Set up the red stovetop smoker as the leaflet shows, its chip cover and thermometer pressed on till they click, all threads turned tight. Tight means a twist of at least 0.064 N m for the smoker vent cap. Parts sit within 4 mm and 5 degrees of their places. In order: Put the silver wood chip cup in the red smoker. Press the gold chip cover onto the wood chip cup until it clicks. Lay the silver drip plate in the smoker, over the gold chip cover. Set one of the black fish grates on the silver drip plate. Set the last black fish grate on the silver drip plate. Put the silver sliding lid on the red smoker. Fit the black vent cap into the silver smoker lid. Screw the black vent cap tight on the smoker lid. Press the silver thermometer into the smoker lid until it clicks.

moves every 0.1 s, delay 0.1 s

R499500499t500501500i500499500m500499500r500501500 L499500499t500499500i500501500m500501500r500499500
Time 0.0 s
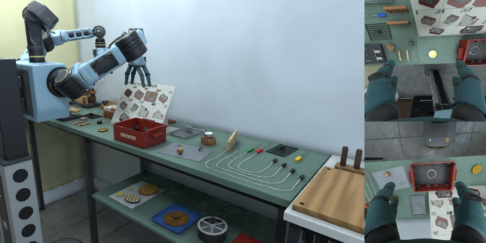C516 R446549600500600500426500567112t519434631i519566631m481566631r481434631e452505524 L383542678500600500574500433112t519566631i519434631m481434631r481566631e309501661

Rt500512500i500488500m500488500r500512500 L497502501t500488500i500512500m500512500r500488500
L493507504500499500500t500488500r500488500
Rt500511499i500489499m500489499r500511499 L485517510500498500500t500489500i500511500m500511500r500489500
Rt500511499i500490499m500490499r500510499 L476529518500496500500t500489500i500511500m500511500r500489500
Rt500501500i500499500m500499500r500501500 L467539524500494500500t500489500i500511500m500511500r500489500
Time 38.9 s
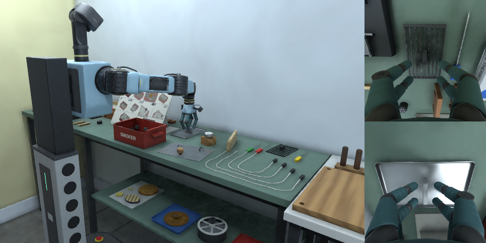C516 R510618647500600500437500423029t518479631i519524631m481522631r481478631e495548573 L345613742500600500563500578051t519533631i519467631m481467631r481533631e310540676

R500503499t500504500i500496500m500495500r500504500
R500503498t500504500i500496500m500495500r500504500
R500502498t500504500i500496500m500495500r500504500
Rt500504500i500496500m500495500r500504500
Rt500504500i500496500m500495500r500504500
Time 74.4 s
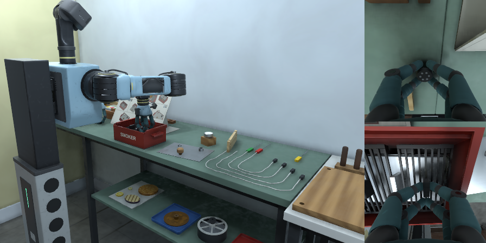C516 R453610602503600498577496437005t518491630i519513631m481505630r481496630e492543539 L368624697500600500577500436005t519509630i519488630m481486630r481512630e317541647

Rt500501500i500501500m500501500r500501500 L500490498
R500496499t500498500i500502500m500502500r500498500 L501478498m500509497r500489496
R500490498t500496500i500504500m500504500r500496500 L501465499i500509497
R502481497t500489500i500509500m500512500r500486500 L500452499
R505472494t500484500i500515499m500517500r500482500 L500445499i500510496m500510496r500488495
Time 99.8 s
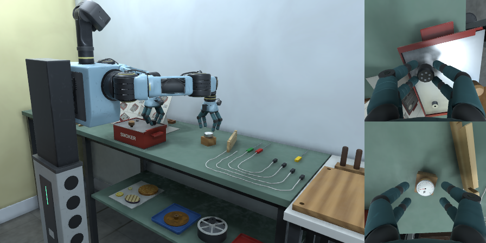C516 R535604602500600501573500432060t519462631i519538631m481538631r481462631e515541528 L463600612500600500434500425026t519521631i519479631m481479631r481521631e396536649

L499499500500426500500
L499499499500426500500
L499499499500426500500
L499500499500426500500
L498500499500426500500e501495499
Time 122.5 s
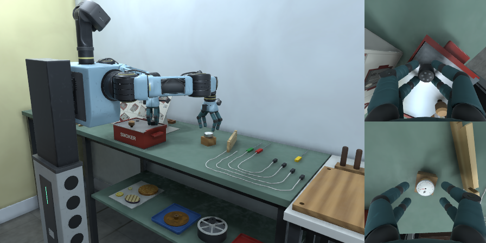C516 R535604602500600501573500432060t519462631i519538631m481538631r481462631e515541528 L463601613500600500505500400023t519519631i519480631m481481631r481520631e396535649

L499500500m500499500
Lt499501500
hold
Li500499500
hold
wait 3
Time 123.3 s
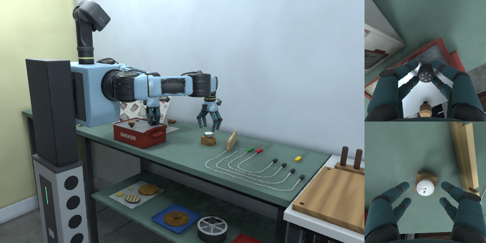C516 R535604602500600501573500432060t519462631i519538631m481538631r481462631e515541528 L463601612500600500530500405025t518520631i519479631m481480631r481520631e396535649

L499500499500501500500t500496500i500505500m500504500r500496500
L499500499500502500500
L499500500500504500500t500496500m500504500r500496500
L498500500500507500500t500496500i500505500m500504500r500495500
L498500500500514500500t500496500m500504500r500501500
L498500500500521500500t500496500i500505500m500504500r500501500
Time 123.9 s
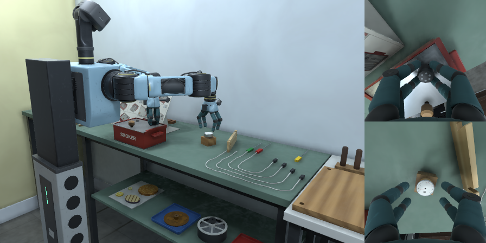C516 R535604602500600501573500432060t519462631i519538631m481538631r481462631e515541528 L463601612500600500523500403012t518514631i519486631m481485631r481517631e396535649

L499500500500527500500t500501500i500505500m500499500
L499499500500529500500i500505500
L498499500500530500500t500497499i500503499m500504499r500494499
L498499500500530500500t500491497i500508496m500512496r500488496
L498500500500530500500t500491497i500509496m500513496r500487496
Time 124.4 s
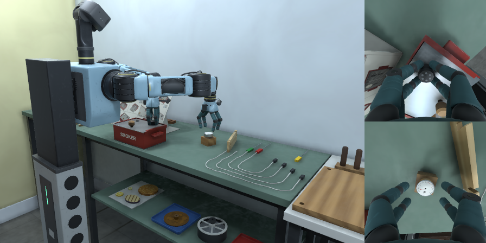C516 R535604602500600501573500432060t519462631i519538631m481538631r481462631e515541528 L463601612500600500488500401009t519514631i519489631m481486631r481517631e396536649

L499499500500530500500i500509496m500511496
L499499500500530500500r500489496
L499499500500530499500
L499499500500530499500
L498499500500530500500
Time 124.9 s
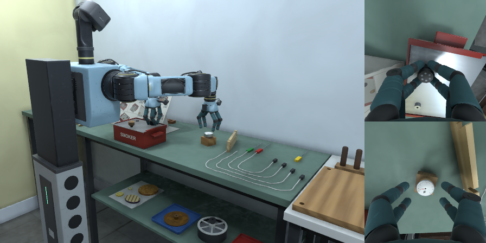C516 R535604602500600501573500432060t519462631i519538631m481538631r481462631e515541528 L463601612500600500448500414005t519511630i519491630m481487631r481516631e396537649

L498499500500530500500
L498499500500530500500
L499499500500530500500
L498499500500530500500e500498500
L499499500500530500500
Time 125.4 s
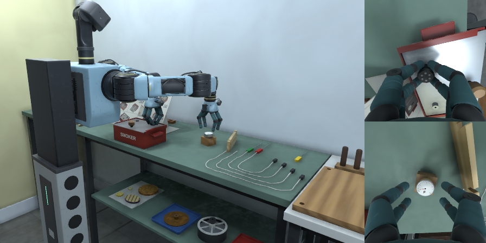C516 R535604602500600501573500432060t519462631i519538631m481538631r481462631e515541528 L463601612500600500418500443005t519511630i519491630m481487631r481516631e396537649

L498499500500530500500
L498499500500530500500t499494498i500509496m500512495r500488495
L498499500500530500500i500508496
L499499500500530500500
L499499501500530500500t500493497i500509495m500513494r500487495
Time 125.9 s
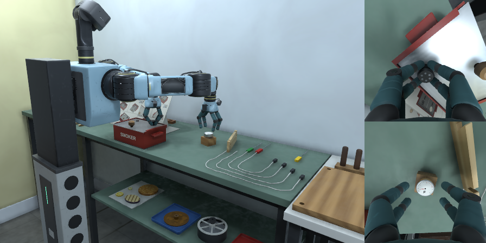C516 R535604602500600501573500432060t519462631i519538631m481538631r481462631e515541528 L463602612500600500401500486004t519511630i519491630m481487631r481516631e396537649

L499499501500530500500t500492497i500511495m500515493r500486494
L499499501500530500500r500485494
L499498501500530500500
L499498501500529500500t499492497i500512494
L499498501500521499500
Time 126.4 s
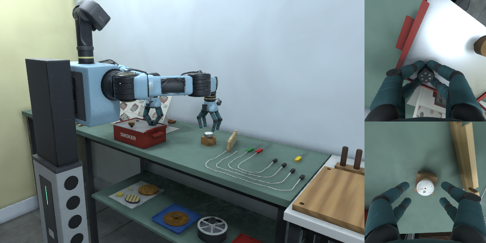C516 R535604602500600501573500432060t519462631i519538631m481538631r481462631e515541528 L462602612500600500404500528003t519511630i519491630m481488630r481515631e396538649

hold
hold
hold
hold
L499499501500498500500m500514494
L499499501500493500500t499496498i500507497m500509496r500490496
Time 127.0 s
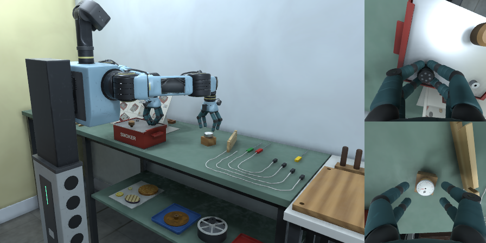C516 R535604602500600501573500432060t519462631i519538631m481538631r481462631e515541528 L462602612500600500408500538003t519510630i519491630m481488630r481515631e396538649

L499498501500474500500t499504500i500496500m500499499r500498499
L499498500500452500500t499509501i500489501m500493501r500504500
L500499500500434500500t500509501i500488501m500492501r500505500e501495499
L500499500500425499500t500508501i500489501m500493501r500505500
L499500499500422499500t500503500i500495500m500496500r500503500
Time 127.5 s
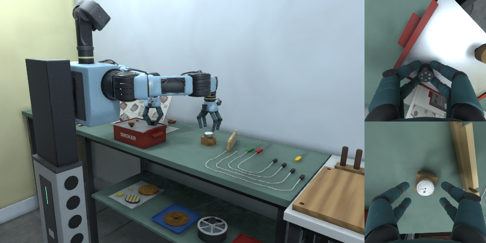C516 R535604602500600501573500432060t519462631i519538631m481538631r481462631e515541528 L463601612500600500400500498019t518518631i519483631m481482631r481518631e396537649

L498499499500422499500i500499500m500499500r500501500
L498499499500421500500t500499500i500501500
L498499500499421500500
L499499500500421500500
L499500500500426500500
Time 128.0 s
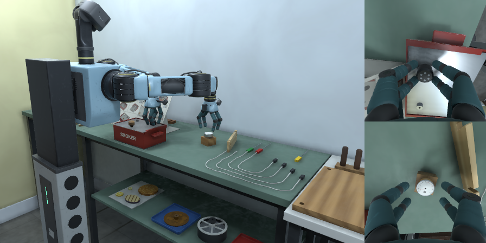C516 R535604602500600501573500432060t519462631i519538631m481538631r481462631e515541528 L463601612500600500456500410026t519521631i519479631m481479631r481521631e396536649

L499500500500446500500
hold
hold
L498499499500497499500
hold
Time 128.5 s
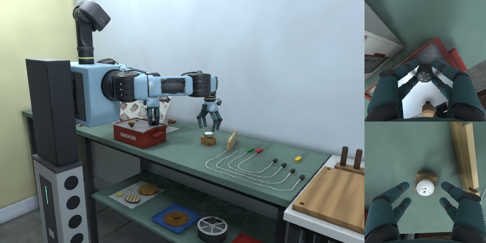C516 R535604602500600501573500432060t519462631i519538631m481538631r481462631e515541528 L463601612500600500523500403025t519521631i519479631m481479631r481521631e396536649

hold
hold
L499500500500501500500t500495500i500505500m500505500r500496500
L499500500500503500500
L499500500500504500500t500495500i500505500m500505500r500496500
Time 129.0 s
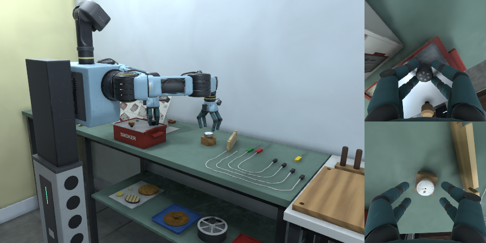C516 R535604602500600501573500432060t519462631i519538631m481538631r481462631e515541528 L462601612500600500524500403021t519518631i519481631m481481631r481519631e396536649

L499499500500507500500t500495500i500505500m500505500r500496500
L499499500500514500500t500495500i500505500m500500499r500496500
L499499499500521500500t500495500i500505500m500499500r500496500
L499500499500527500500t500499500i500501500m500501500r500499500
L499500500500529500500t500496498i500507497m500509497r500494498
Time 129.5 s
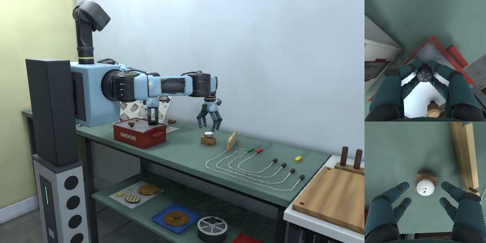C516 R534604602500600501573500432060t519462631i519538631m481538631r481462631e515541528 L462601612500600500507500400010t519512632i519486632m481483631r481515631e396536649

L499500500500530500500t500493496i500513494m500516494r500489495
L499499500500530500500t500490495i500517492m500518492r500485493
L499499499501530500500t500492497i500512495m500513495r500488495e501496499
L499498499501530500500
L499498499500530500500
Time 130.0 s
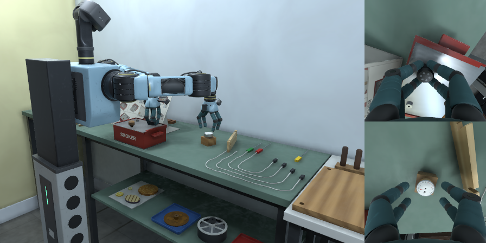C516 R535604602500600500573500432060t519462631i519538631m481538631r481462631e515541528 L463602612500600500461500408005t519510630i519489630m481487630r481513630e396536649

L499498499500530500500t499493497i500512495m500512495r500488495
L499499500500530500500
L499499500500530500500t499492497m500513495
L499499500500530500500r500487495
L499499500500530500500t499492496i500513494m500514494
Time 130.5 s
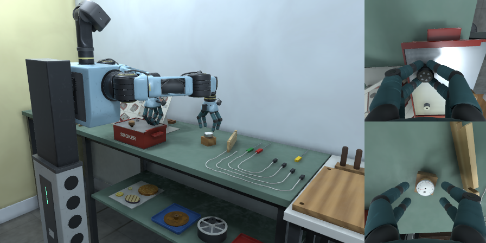C516 R535604602500600501573500432060t519462631i519538631m481538631r481462631e515541528 L463601612500600500430500429005t519510630i519489630m481487630r481513630e396536649

L499499500500530500500
L499499500500530500500
L499499500500530500500
L499499500500530500500
L499499500500530500500
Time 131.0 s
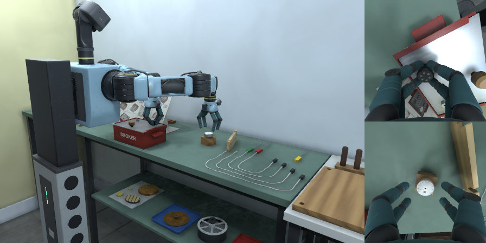C516 R535604602500600501573500432060t519462631i519538631m481538631r481462631e515541528 L463602612500600500405500468005t519510630i519489630m481488630r481513630e396537649

L499499500500530500500
L499499500500530500500
L499499500500530500500
L499499500500530500500
L499498500500529500500
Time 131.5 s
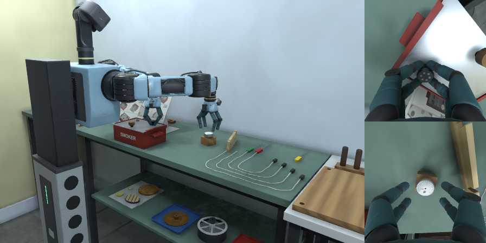C516 R535604602500600501573500432060t519462631i519538631m481538631r481462631e515541528 L463602612500600500400500506005t519510630i519489630m481488630r481513630e396537649

L499498500500521500500
hold
hold
L499499500
hold
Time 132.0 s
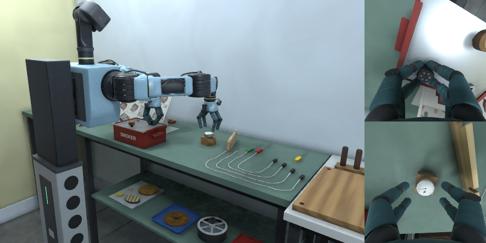C516 R534604602500600501573500432060t519462631i519538631m481538631r481462631e515541528 L463601612500600501404500529005t519510630i519489630m481488630r481513630e396538649

hold
L499499500500498499500t500496498i500506497m500507497r500493497
L499499500500493499500t500501500i500499500m500501500r500501500
L499499500499474500500t500502500i500498500m500498500r500502500
L499499500499452500500t500504500i500496500m500496500r500504500e500497500
L499499500499435500500t500507500i500493500m500493500r500506500
L498499500500426500500t499508500i500492500m500493500r500507500
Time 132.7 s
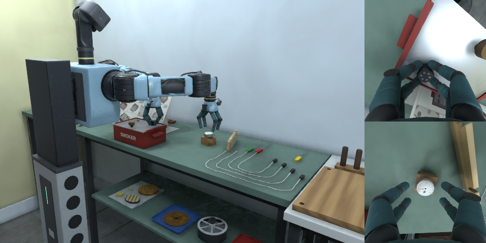C516 R535604602500600501573500432060t519462631i519538631m481538631r481462631e515541528 L463601612500600500400500497012t519514630i519486630m481484631r481516630e396537649

L498499499500423500500t499506501i500494501m500496501r500506501
L498499499500422500500t499502501i500497501r500501501
L499499499500421500500r500499500
L499500500500421500500e501496499
L499500500500421500500
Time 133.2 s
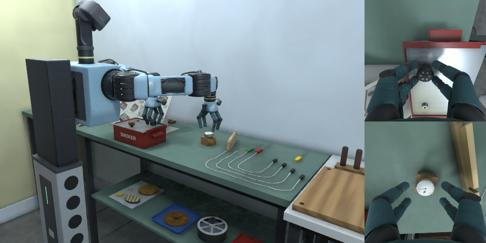C516 R535604602500600501573500432060t519462631i519538631m481538631r481462631e515541528 L463601612500600500445500416026t518521631i519479631m481479631r481521631e396537649

L498500500500426499500
L498499499500446499500
L498499499500470500500
hold
L499499500500497500500
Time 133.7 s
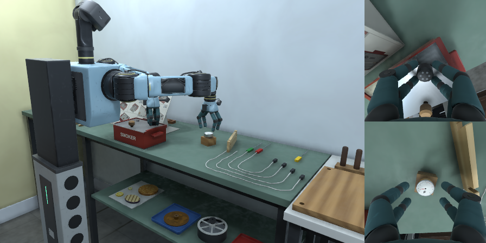C516 R534604602500600501573500432060t519462631i519538631m481538631r481462631e515541528 L462601612500600500532500405026t518520631i519479631m481479632r481521631e396535649

hold
hold
hold
L499500500500501500500t500495500i500505500m500506500r500496501
L499500500500502500500
L499500500500504500500t500494500i500505500m500506500r500495500
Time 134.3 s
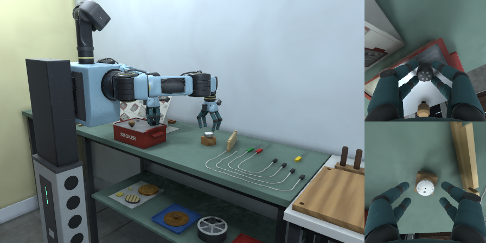C516 R535604602500600501573500432060t519462631i519538631m481538631r481462631e515541528 L463601612500600500533500406021t518518631i519481631m481482632r481519631e396535649

L499500499500507500500t500494500i500505500m500506500r500494500
L499499499500514500500t500494500i500505500m500504500r500494500
L499499499500522500500t501500500i500505500m500501499r500494500
L498500500500527500500t500497498i500504498m500506497r500496498
L498500500500529500500t500493497i500510496m500513495r500490496
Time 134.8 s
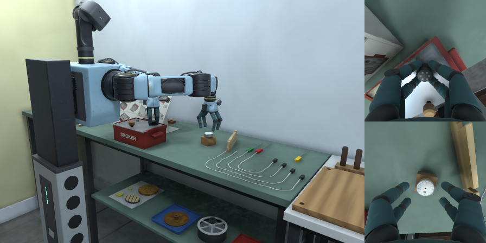C516 R535604602500600501573500432060t519462631i519538631m481538631r481462631e515541528 L463601612500600500516500401012t519513632i519486632m481485632r481514632e396536649

L499500500500530500500t500489495i500515492m500519492r500485492
L499499500500530500500t500489495i500516492r500484492
L499499500500530499500
L499498500500530499500i500515494r500484493
L499498500500530499500
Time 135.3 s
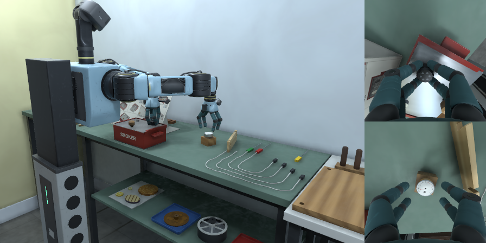C516 R535604602500600501573500432060t519462631i519538631m481538631r481462631e515541528 L463602612500600500471500404007t519511630i519488630m481488631r481513631e396537649

L499498500501530500500t499491497
L499499500501530500500
L499499499500530500500
L499499499500530500500
L499499500500530500500
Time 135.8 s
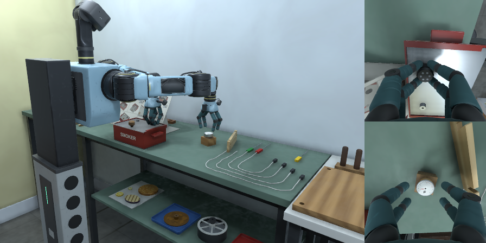C516 R535604602500600501573500432060t519462631i519538631m481538631r481462631e515541528 L463602612500600500437500422007t519511631i519488631m481488631r481513631e396537649

L499499500500530500500
L499499500500530500500
L499499500500530500500
L499499500500530500500
L499499500500530500500
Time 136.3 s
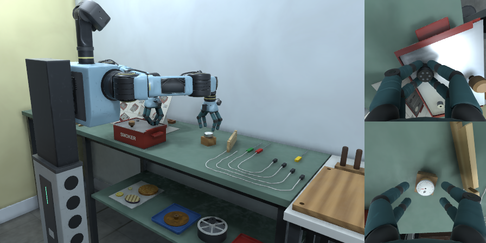C516 R535604602500600501573500432060t519462631i519538631m481538631r481462631e515541528 L463602612500600500411500455007t519511631i519488631m481488631r481513631e396537649

L499499500500530500500e501496499
L499499500500530500500
L499498500500530500500
L499498500500530500500
L499498500500530500500
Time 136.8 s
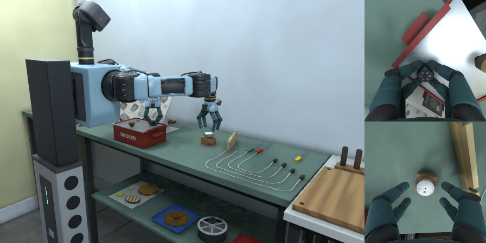C516 R535604602500600501573500432060t519462631i519538631m481538631r481462631e515541528 L463602612500600500400500500007t519511631i519488631m481488631r481513631e396537649

L499498500500530499500
L499499500501529499500
L499499500501521500500i501515493m501515493r501483492
hold
L499499500500504500500i501515493m501515493r501484492
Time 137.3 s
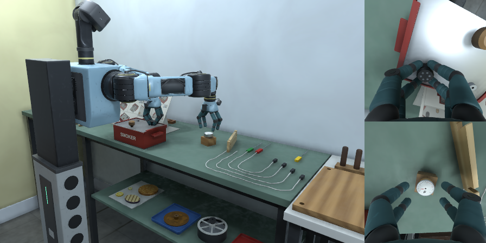C516 R534604602500600501573500432060t519462631i519538631m481538631r481462631e515541528 L463602612500600500406500534007t519511631i519488631m481488631r481513631e396537649

Li501515493m501515493r501484492
Li501515493m501515493r501484492
Li501515493m501515493r501484492
L499499500500499500500t499495498i501508497m501508497r501492497
L499499500500497500500t500501500i500501500m500501500r500500501
L499499500500486500500t500502500i500498500m500498500r500502500
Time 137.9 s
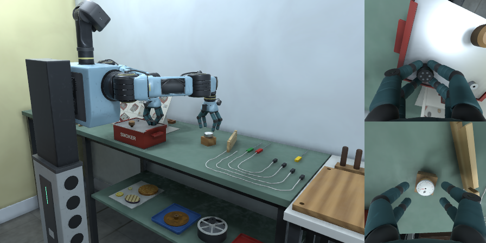C516 R535604602500600501573500432060t519462631i519538631m481538631r481462631e515541528 L463602612500600500406500535008t519511631i519487631m481488631r481513631e396537649

L499499500500466500500t500504500i500496500m500496500r500504500
L498499500500447500500t500507499i500493499m500493499r500507499
L498499500500435500500t499507500i500492500m500493500r500507500
L498499499500430500500i500496500m500496500r500503500
L499500499500428500500t500502500
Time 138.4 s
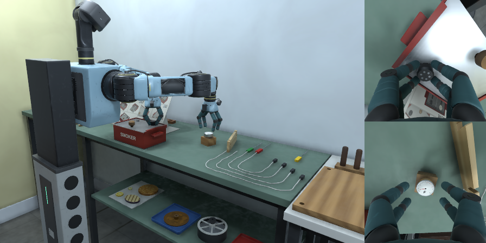C516 R535604602500600501573500432060t519462631i519538631m481538631r481462631e515541528 L463601612500600500402500478025t519520631i519480631m481480631r481521631e396537649

L499500499500427499500
L499500500500427499500t500499500e500497500
L498499500500427499500
L498499500500427500500
L499499499500427500500
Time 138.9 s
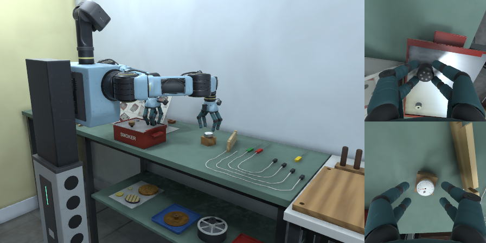C516 R535604602500600501573500432060t519462631i519538631m481538631r481462631e515541528 L463601612500600500458500409025t519521631i519479631m481480631r481520631e396536649

L499500499500427500500
L499500500500427500500
L499500500500427500500e501496499
L499499500500427499500
L499499499500427499500
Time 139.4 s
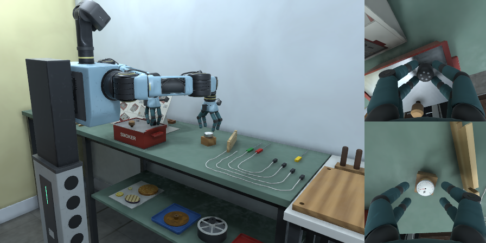C516 R535604602500600501573500432060t519462631i519538631m481538631r481462631e515541528 L463602612500600500564500423025t519520631i519479631m481480631r481520631e396535649

L498499499500427500500
L498499500500427500500
L499499500500427500500
L499500500500427500500
L499500499500427500500e501496499
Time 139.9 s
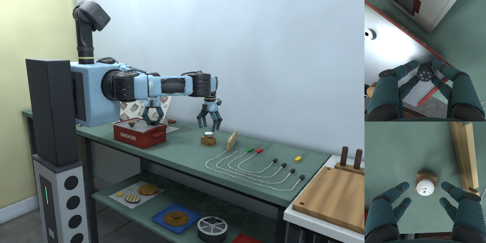C516 R535604602500600501573500432060t519462631i519538631m481538631r481462631e515541528 L463601612500600500599500514025t519520631i519479631m481480631r481520631e396534649

L499500499500427500500
L499499499500428500500
L499499500500428500500
L499499500500440499500
L498500500500461499500
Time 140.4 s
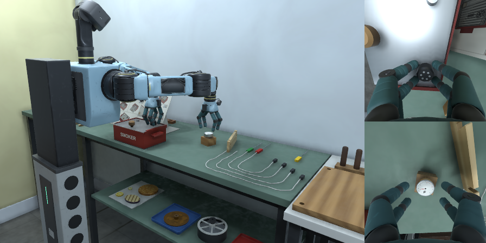C516 R535604602500600501573500432060t519462631i519538631m481538631r481462631e515541528 L463601612500600500549500587025t519520631i519479631m481480631r481520631e397533649

hold
L498500500500494500500
L499499500
hold
Lt500495500i500504500m500505500r500495500
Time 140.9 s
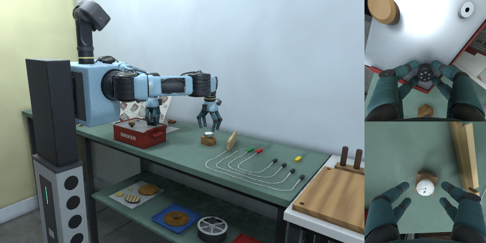C516 R535604602500600501573500432060t519462631i519538631m481538631r481462631e515541528 L463601612500600500517499599025t519520631i519479631m481480631r481520631e396532649

hold
Lt500495500i500504500m500505500r500495500
Lt500495500i500504500m500505500r500495500
Lt500495500i500504500m500505500r500495500
Lt500501500i500504500m500501500r500495500
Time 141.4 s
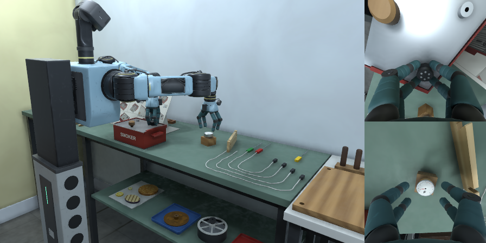C516 R535604602500600501573500432060t519462631i519538631m481538631r481462631e515541528 L463601612500600500517499599014t519514631i519484631m481485631r481514631e396532649

Lt500499499i500501500m500503499r500498499
Lt500494498i500507498m500509497r500493497
Lt500490496i500512495m500515494r500487494
Lt500492497i500510496m500513495r500489495
hold
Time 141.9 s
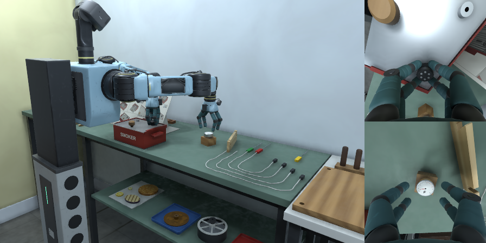C516 R535604602500600501573500432060t519462631i519538631m481538631r481462631e515541528 L463601612500600500517500599010t519513631i519486631m481487631r481512631e396532649

Li500509496r500490496
Li500510496m500512495r500489496
L498499499500501500500
L498499499500502500500t499492497m500513494r500489495
L498499499500504500500i500511495r500488495
L499499500500507500500
L499499500500514500500
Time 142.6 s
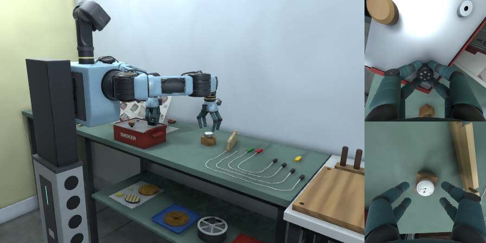C516 R535604602500600501573500432060t519462631i519538631m481538631r481462631e515541528 L463602612500600500519500598009t519512630i519487630m481487631r481512631e396532649

L499499500500521500500i500511495m500514494
L499499500500527500500t500491497i500512495r500487494
L499499500500529500500
L499499500500530500500
L498499499500530500500i500513494m500515493r500486494
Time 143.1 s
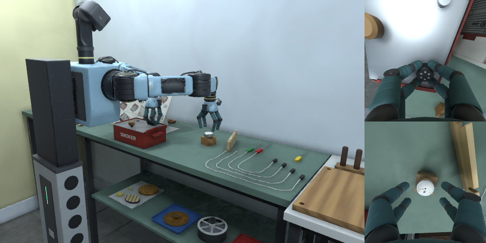C516 R535604602500600501573500432060t519462631i519538631m481538631r481462631e515541528 L463602612500600500549500587009t519512630i519487630m481487631r481512630e396533649

L498499499500530500500t499491496e500500500
L498499499500530500500m500516493
L499499500500530500500
L499499500500530500500
L499499500500530500500
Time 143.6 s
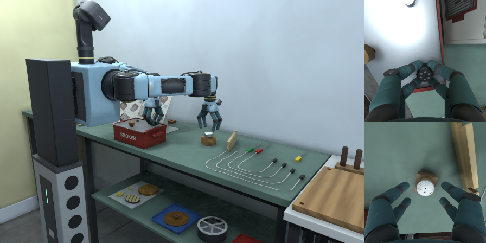C516 R535604602500600501573500432060t519462631i519538631m481538631r481462631e515541528 L463602612500600500583500556008t519511630i519487630m481488631r481511630e396533649

L499499500500530500500
L499499500500530500500
L499499500500530500500
L498499500500530499500
L498499500500530499500
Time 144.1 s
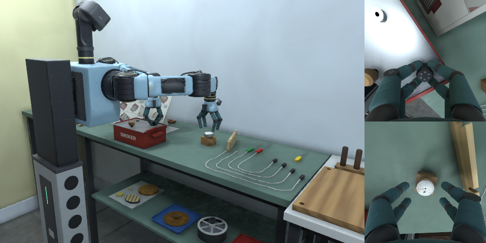C516 R535604602500600501573500432060t519462631i519538631m481538631r481462631e515541528 L463602612500600500599500517008t519511630i519487630m481488631r481511630e396534649

L498498500500530500500
L499498500500530500500
L499499499500530500500
L499499499500530500500
L499499500500530500500
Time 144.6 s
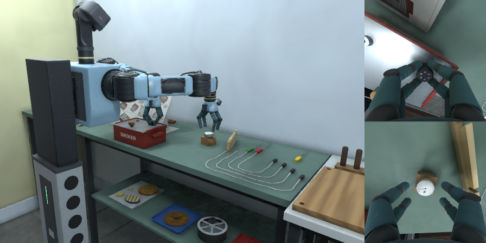C516 R534604602500600501573500432060t519462631i519538631m481538631r481462631e515541528 L463602612500600500597500475008t519511630i519487630m481488631r481511630e396535649

L499499500500530500500
L499499500500530500500
L499499500500530500500e501498499
L499498500500530500500
L499498500500530499500
